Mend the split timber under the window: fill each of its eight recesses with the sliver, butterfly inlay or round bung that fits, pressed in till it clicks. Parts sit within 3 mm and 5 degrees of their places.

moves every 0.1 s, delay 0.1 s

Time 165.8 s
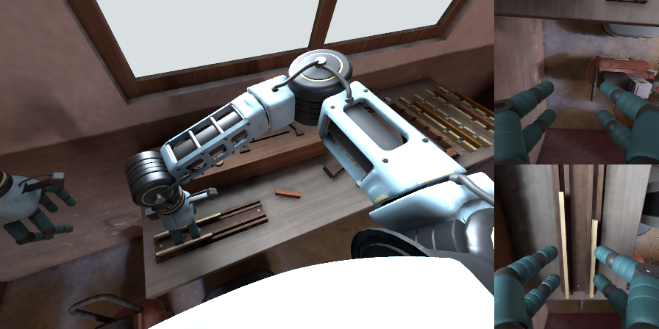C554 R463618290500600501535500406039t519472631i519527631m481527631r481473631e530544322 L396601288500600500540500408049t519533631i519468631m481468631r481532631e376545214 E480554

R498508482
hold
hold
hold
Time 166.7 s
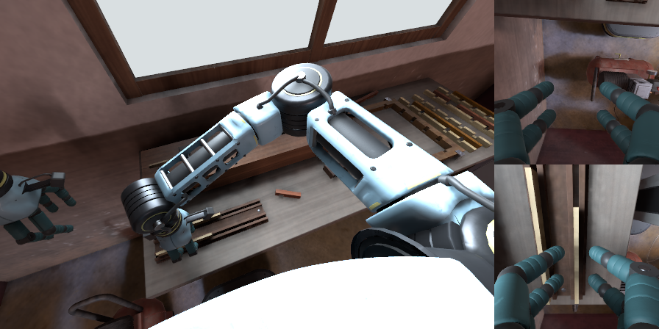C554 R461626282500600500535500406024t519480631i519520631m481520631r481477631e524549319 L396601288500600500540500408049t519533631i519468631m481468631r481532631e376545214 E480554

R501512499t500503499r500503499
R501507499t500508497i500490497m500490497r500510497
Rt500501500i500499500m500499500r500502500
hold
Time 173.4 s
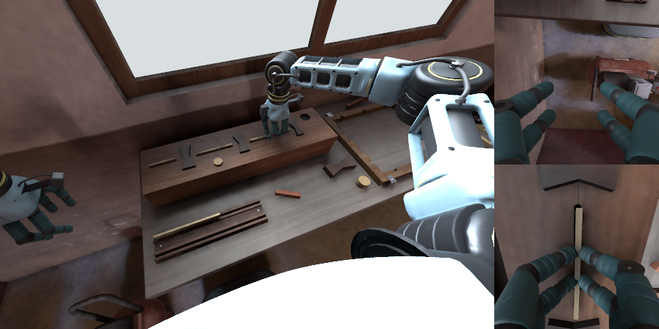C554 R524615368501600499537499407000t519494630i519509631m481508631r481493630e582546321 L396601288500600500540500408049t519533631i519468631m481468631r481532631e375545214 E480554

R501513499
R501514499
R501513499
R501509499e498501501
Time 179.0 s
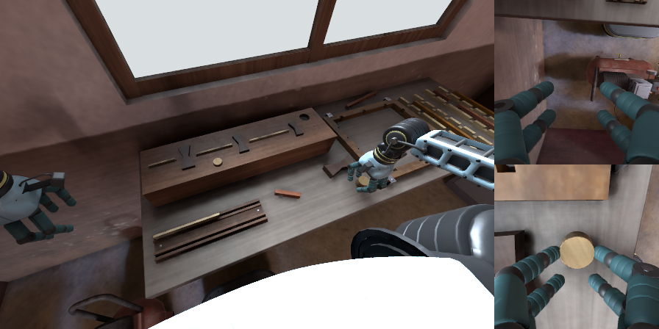C554 R595634330500600500535500406034t519475632i519526632m481522631r481478631e623556263 L395601288500600500540500408049t519533631i519468631m481468631r481532631e375545215 E480554

Rt500510497i500484495m500488496r500512496
Rt500512497i500483496m500489497r500511497
R500498499t500512497i500483495
R500489499
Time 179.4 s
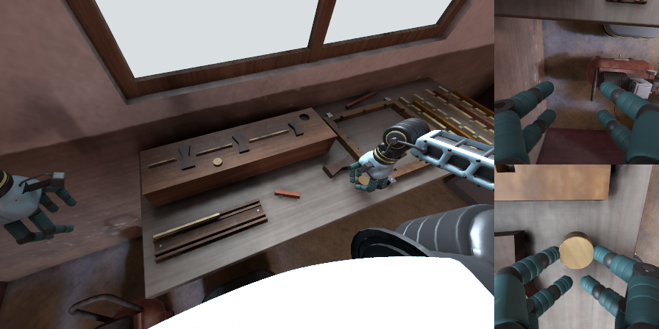C554 R595635330500600500535500406032t519476630i519524631m481511627r481489627e623556263 L395601288500600500540500408049t519533631i519468631m481468631r481532631e375545215 E480554

R499477500i500482495r500501500
R496463504
R491454511
R482453524
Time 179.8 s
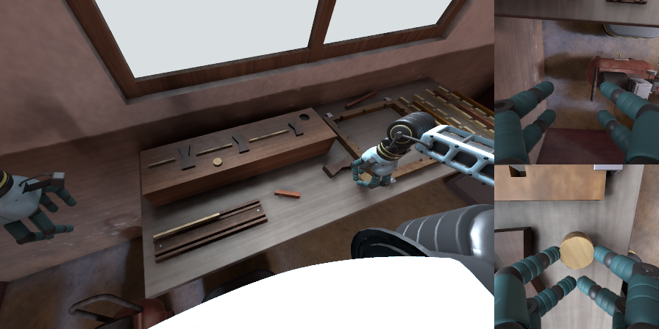C554 R595628331500600500535500406032t519477630i519525631m481508626r481492627e623555262 L395601288500600500540500408049t519533631i519468631m481468631r481532631e375545215 E480554

R473457536
R467462545
R464466548
R462472550
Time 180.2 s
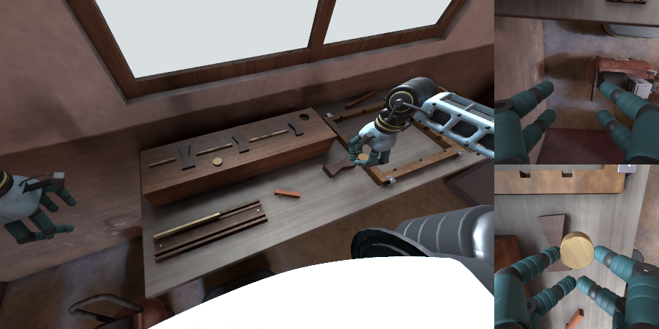C554 R587613342500600500535500406032t519477630i519525631m481507626r481492627e621553273 L395601288500600500540500408049t519533631i519468631m481468631r481532631e375545215 E480554

R460479551
R459489553
R458496555e460485557
R458502555e454486556
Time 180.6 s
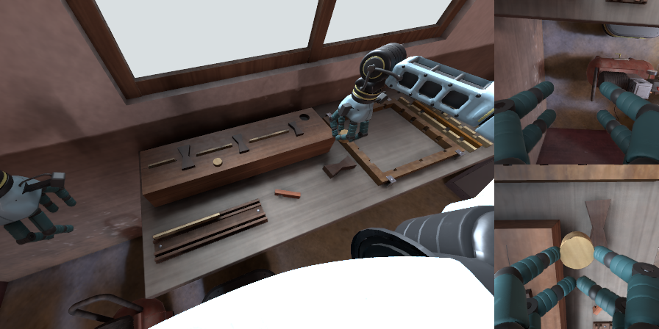C554 R574605359500600499535499406032t519477630i519525631m481507626r481492627e613548294 L396601288500600500540500408049t519533631i519468631m481468631r481532631e375545214 E480554

R459503555
R460504553
R463504550
R469504541
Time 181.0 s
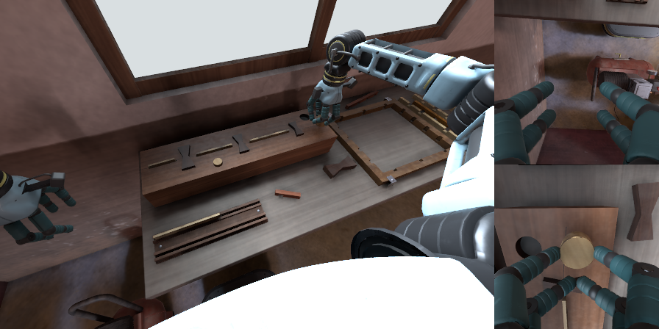C554 R560606378500600499535499406032t519477630i519525631m481507626r481492627e597544312 L396601288500600500540500408049t519533631i519468631m481468631r481532631e375545214 E480554

R477503531
R488501517
R496500507
hold
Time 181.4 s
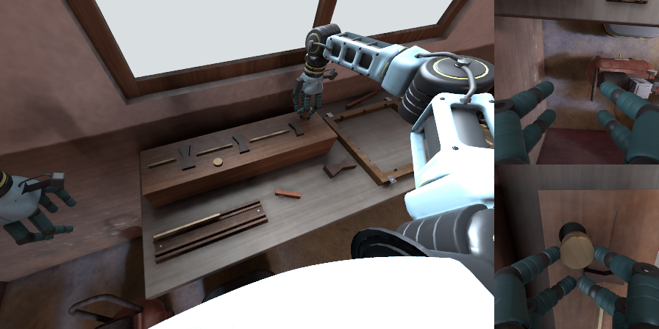C554 R551607390500600499535499406032t519477630i519525631m481507626r481492627e582545320 L396601288500600500540500408049t519533631i519468631m481468631r481532631e375545214 E480554

hold
R501500499
R501501499t500514496i500477492m500496498r500504498
R503505501t500523492i500464483m500484491r500516491
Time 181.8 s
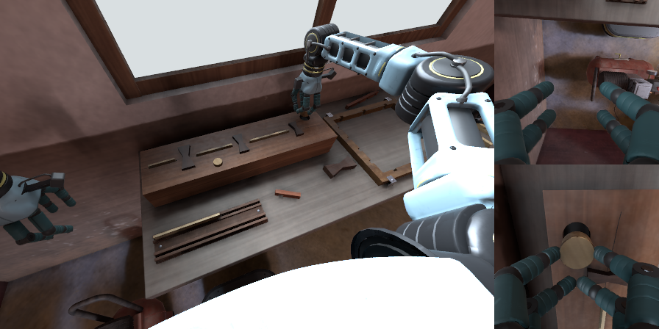C554 R551607391500600500535500406032t519477630i519525631m481507626r481492627e581545321 L396601288500600500540500408049t519533631i519468631m481468631r481532631e375545214 E480554

R506510501t500528487i500457475m500477484r500523484
R506513501t500528487m500479485r500522485
R504513500t500530487i500455474m500478485r500523485
R502512500i500455473
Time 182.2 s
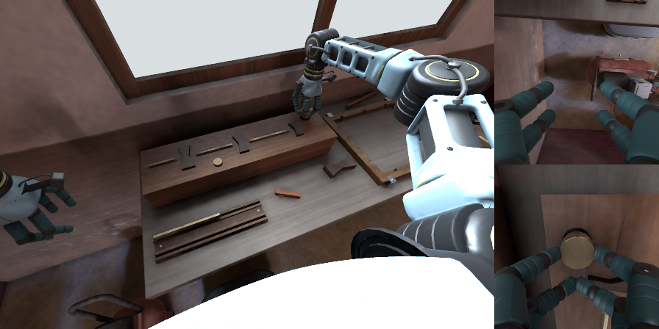C554 R552611392500600500535500406030t519478630i519525631m481505625r481495625e581546321 L396601288500600500540500408049t519533631i519468631m481468631r481532631e375545214 E480554

R501510499
R500509499
R500510499
R501511499
